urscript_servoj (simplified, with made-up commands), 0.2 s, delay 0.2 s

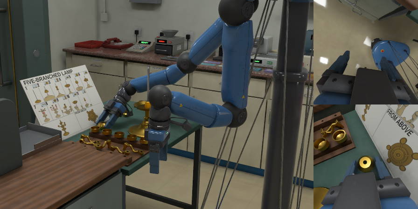R joints 3 35 34 53 -57 -89, 683 -96 22, 36 65 -67, 87 -49 -1, 54. L joints 46 -9 124 0 -115 -46, 277 419 106, 0 0 -100, 0 -100 0, 94. Torso joints 649. Base. Camera -34 1625 673, 25 -93 -28, -96 -26 2
right: servoj([0.0498, 0.6141, 0.5994, 0.9175, -1.0013, -1.5452])
right: rq_move(109)
left: servoj([0.8026, -0.1575, 2.1651, 0.0001, -2.0075, -0.8025])
left: rq_move(0)
set_torso([0.649])
set_base([0.000, 0.000, 0.0000])

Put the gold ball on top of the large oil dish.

right: servoj([0.0496, 0.6145, 0.6009, 0.9151, -1.0035, -1.5427])
right: rq_move(150)
left: servoj([0.8029, -0.1578, 2.1642, 0.0003, -2.0062, -0.8027])
set_torso([0.650])
set_base([0.000, 0.000, 0.0001])
